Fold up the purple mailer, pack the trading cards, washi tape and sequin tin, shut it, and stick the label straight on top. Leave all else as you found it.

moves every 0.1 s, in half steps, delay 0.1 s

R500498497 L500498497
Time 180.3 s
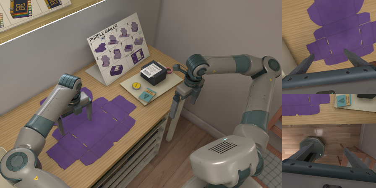C547 R566724440500600500576500565128e648671457 L447746424500600500576500565128e425687342

B503497503
B510489512
B521478524
B531467534
B539460542
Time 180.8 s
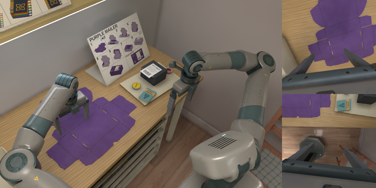C547 R561724446500600500573500568128e644671465 L442745425500600500573500568128e425688343

B543456546
B543456547
B540459544
B534466539
B526474530
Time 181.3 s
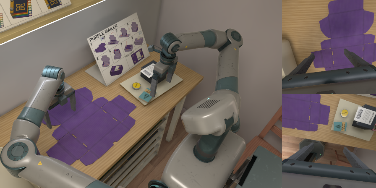C547 R541725474500600499561500579128e620671504 L427746435500600499561500579128e423688349

B516484518
hold
hold
hold
hold
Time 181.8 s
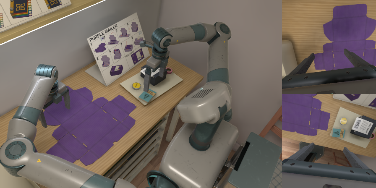C547 R535724480500600500558500582128e610671517 L423746435500600500558500582128e422687351

hold
hold
hold
hold
hold
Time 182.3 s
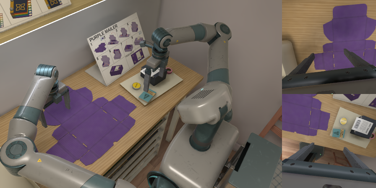C547 R535724480500600500558500582128e610671517 L422746436500600500558500582128e422688351

hold
hold
R493506485500510500460 L507500496502492496460
R484512472500520500460 L515500493502482490460
R472522453500534500460 L523502490503470485460
R463530439500544500460 L529504488503462479460
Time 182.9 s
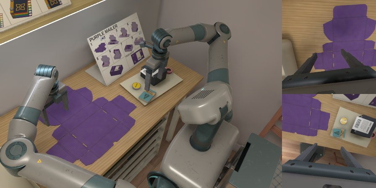C547 R534725479500600500561500579088e608671517 L423746436502600500555499583090e422688351

R458536430500550500460 L532506488503456476460
R456538427500554500460e414474498 L535506488503454473460
R456536427500554500463 L536506490503452473460
R454536426500554500500 L538506489503452473500
R454538426500554500500 L536506487503452473500
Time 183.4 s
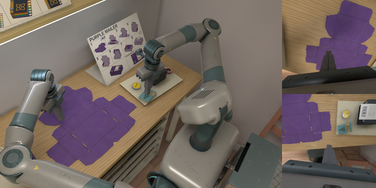C547 R526732467500600500583500556000e594667517 L429747434516599504529491595000e420692346

R454538426498556501500 L538506489505452475500
R456538427498556501500 L536510487505452472500e489528454
R456538427500556503500 L538512489505452472500e491534453
R456538427501554502500 L536516487505452472500e491538447
R456538424500554500500e394488469 L538522489503452473500e496542446
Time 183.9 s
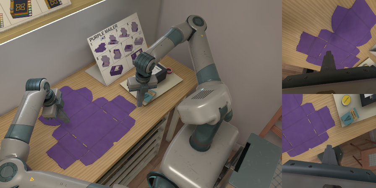C547 R517739454500600500597500523000e575663515 L436749432530594514496486599000e418698338

R454538426500554500500e396490465 L536528487503452473500e497544444
R456538427498556501500 L538532489503452473500
R456538427500556503500 L538538489503452473500
R456538427498556501500 L538546489505452475500
R456538427498554501500 L538552489505452475500
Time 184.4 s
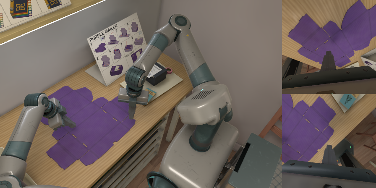C547 R508747440500600500599500487000e554661508 L443755430539588528462488592000e417706327

R456538427500554500500e402506450 L538556489505452475500
R456538427500554500500e403508446 L538560489505452472500
R456538427501556502500e406508443 L536560490503454473500
R456538427500556503500e412514444 L533554490503458476500
R456540430500554503500e416518443 L529546494504466480500
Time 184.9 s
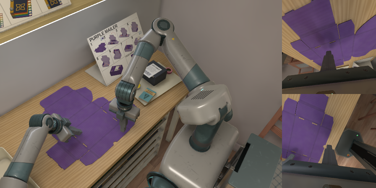C547 R499755426501600500588499452000e535661498 L449766428542580543434495575000e418716314

R461544436498550501500e425524446 L520540496502478487500
R465550441498542501500 L513538497502488493500
R472558455500532500500 L507536499
R480564467 L503532500
R486566478498510501500 L503532500
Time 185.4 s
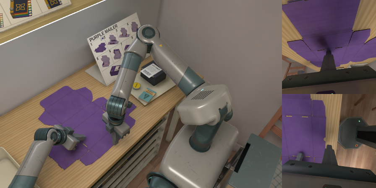C547 R491765413501600500568500426000e518667486 L453774427542575551423500563000e419723308

R491564487 L503536500
R493546492498502501500
hold
R497510500
hold
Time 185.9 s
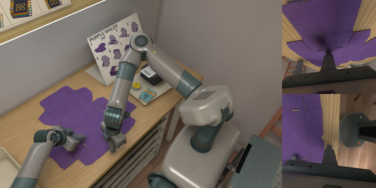C547 R489774411500600500565500424000e514674485 L453774427542574553423499563000e420724307

hold
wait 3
R501498504
R501496504
hold
hold
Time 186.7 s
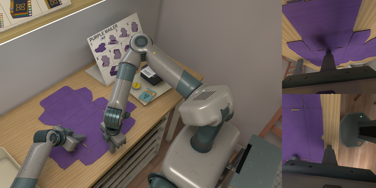C547 R489775411500600500565500424000e515675485 L453774427542574553423499563000e420724307

hold
hold
R498508504
R498516507
R495516510
R490510513e503502503
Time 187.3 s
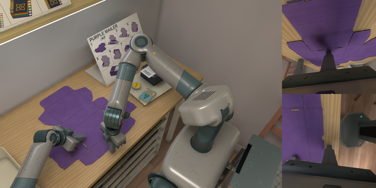C547 R489776411500600500565500424000e515675485 L453774427543574553423499563000e420724307

R488504513
R485502516
R488500513491500508500
R491498511480500517500
R492496509470496526500
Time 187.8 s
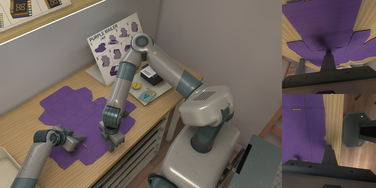C547 R488776413499600498566499425000e516675486 L453774427542574553423499563000e420724307

R492494509466492532500
R491492511468482533500
R492492512475474532500e586532569
R492488512487466527500
R494484511498462523500
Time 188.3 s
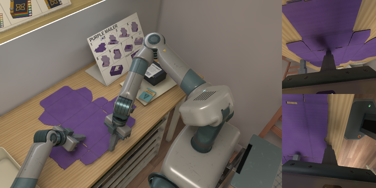C547 R487775413481595475575497434000e534683503 L453774427542574553422499563000e420724307

R492478512503466516500
R491472511506476510500
R486464515508486503500
R480458520513494497500
R471454528516496491500e480432470
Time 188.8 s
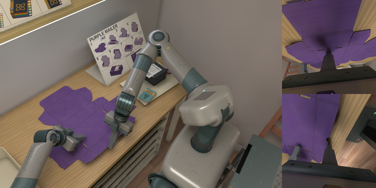C547 R487771414480594474584503447000e536680504 L453774427542574553422499563000e420724307

R463454534519498489500
R455458539521498487500
R450462543522500486500
R445472547522500486500
R444484548522500486500
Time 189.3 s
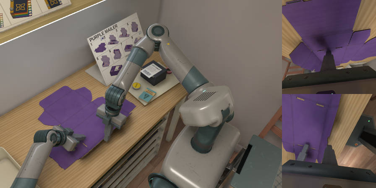C547 R480762421490599486585501448000e530667497 L453774427542574553422499563000e420724308

R447498546521500487500
R452506542519500489500
R459514535515500490500
R464516531513500491500
R473516524
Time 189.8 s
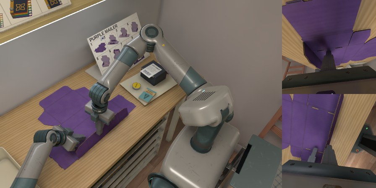C547 R472762428498600497585500448000e524666491 L453774427542573553422499563000e420724307

R482512516
R494504505503508500500
R504494499501514502540e500484494
R516472500501514502540
R518454511500510500540
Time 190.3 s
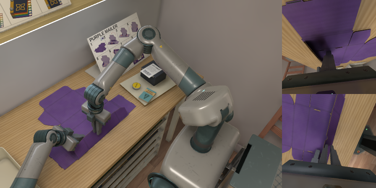C547 R470763429501600500583500445026e521666489 L453774427542574553422499563000e420724307

R503456550500508500540
R482472589499510498540
R463488622499512498540
R450496638499512498537
R447502644499512498500e534526537
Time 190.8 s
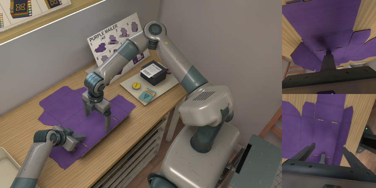C547 R468757442501600500579499439128e528663493 L453774427542574553422499563000e420724307

R445506645499512498500e525528529
R445510645499514498500e514534522
R444518643499514498500e506538516 L503536497
R443526642499514498500
R441532640500514500500
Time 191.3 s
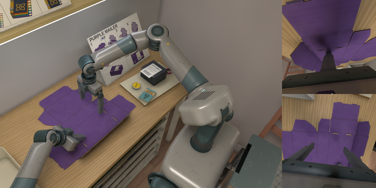C547 R457758469502600498574497432128e533669499 L453774427542574553422499563000e420724307

R442536637500514500500
R443540633500514500500
R449544618500512500500
R457548600
R468554570503506500500
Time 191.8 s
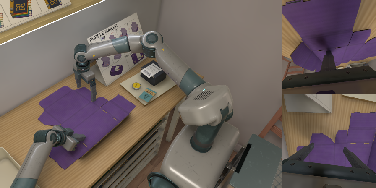C547 R447765494503600496567495426128e528679499 L453774427542574553422499563000e420724307

R480556544
R490544522
R495526510501500502500
hold
hold
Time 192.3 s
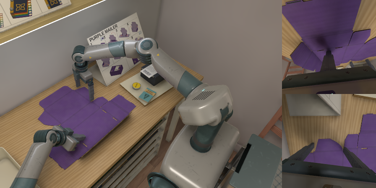C547 R444774502503600497566496425128e524688496 L453774427542573553422499563000e420724307

hold
hold
hold
R500502500
R499502498
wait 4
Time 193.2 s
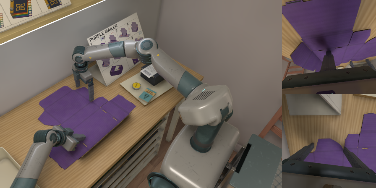C547 R443774502503600497566496425128e524688496 L453774427542573553422499563000e420724307

R500510497
R500518494500498500500
R502520490
R505514488
R507508483
R510506481497498500500
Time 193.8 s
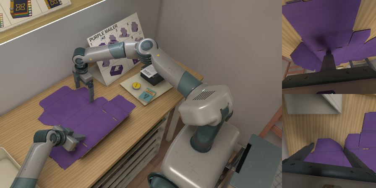C547 R443776501502600498566497425128e524688497 L453774427542574553422499563000e420724307

R510500484488498508500
R508494488477500517500
R507490486471504525500e562512547
R504486483468508530500e573514551
R499482480469516532500
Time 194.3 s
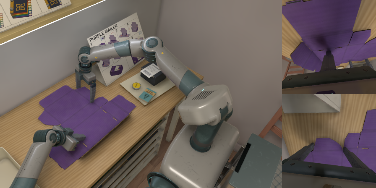C547 R444775500492599490565497424128e531688502 L453774427543574553423499563000e420724307

R493480477474522531500
R491476474481530524500
R488472474489534515500
R489464475497534508500
R493458477500528503500
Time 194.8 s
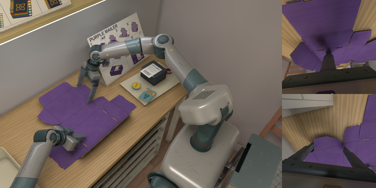C547 R442771497472594482551499414128e544688509 L453774427542574553423499563000e420724307

R503444476
R516430473500506500500
R532414467499496498500
R545402461497490500500
R559396452496486498500
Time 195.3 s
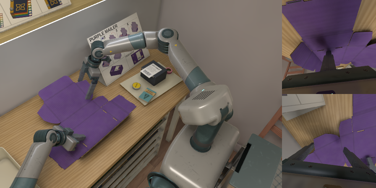C547 R445756494469594487543502410128e549678511 L453774427542574553423499563000e420724307

R572398446496482498500e560444512
R585404440496478498500
R594414435497476500500
R602428431499474498500
R607442429499472498500
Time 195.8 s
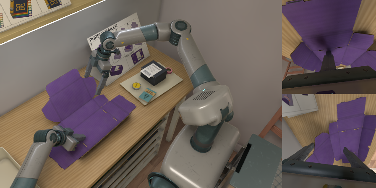C547 R458740484470594483553501415128e560669513 L453774427542574553423499563000e420724307

R612458427497470497500e576480514
R615474428497470497500
R616490429497470497500
R616506429497470497500
R614518433497470497500e563514512 L503536497497500500500
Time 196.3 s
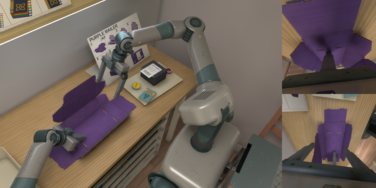C547 R479733471474594478568501426128e575665515 L453774427542574553423499563000e420724307

R608528436497470497500e560518512 L503534497500500497500
R598536442499472498500e550520509 L503534497505500493500
R585542448499476498500e542522509 L502534496508500491500
R570542458499480498500 L502534496508500491500
R553536467497486497500 L502534496506500492500
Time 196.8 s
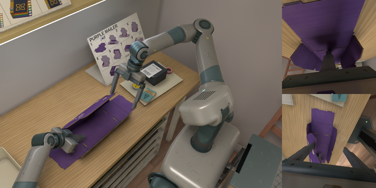C547 R499738459478594474580501440128e587668518 L453773428546568557422499563000e421726305

R528520481 L502534493503500495500
R505502496499500498500
R472482519499508498500
R445466537500516497500
R424458555499522498500
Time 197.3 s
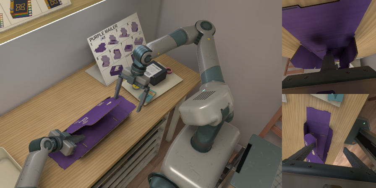C547 R502740458480594472581501442128e589670518 L453773428548563561422499563000e422730302

R414460569500524500500e461478491
R415468579500526500500
R424482589500524500460
R456502602501512502460 L505536496488502505500
R487520611503496503460 L505536496485502507500
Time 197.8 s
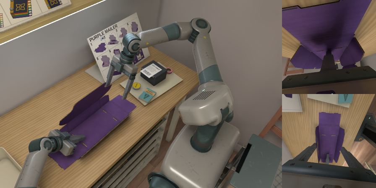C547 R487734471476594475572499430093e583667517 L452773427548563561422499563000e422730302

R505532601505476506460 L507536496481502511500
R507534584508464509460e515532508 L507536496478502514500
R497534564511454509460 L506536495476500515500
R489532552512452511500 L502536493479500515500
R487530546512450511500 L502536493484500512500
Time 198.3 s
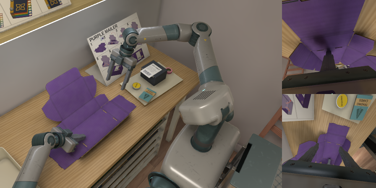C547 R486740490477594474584506447087e585674519 L453773428544571555422499563000e420726306

R487530543510450512460
R488530545510450512460
R487532543510450512460
R484532543512450514482
R481534540512452514500
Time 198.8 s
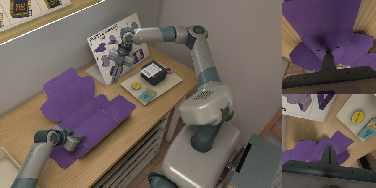C547 R484745497478594473596515475000e584679519 L453774428542573554422498563000e420724307

R478538535510452515500
R474544528507452518500e477528501
R467548520506452519500
R462552514504452523500
R458556510504454523500
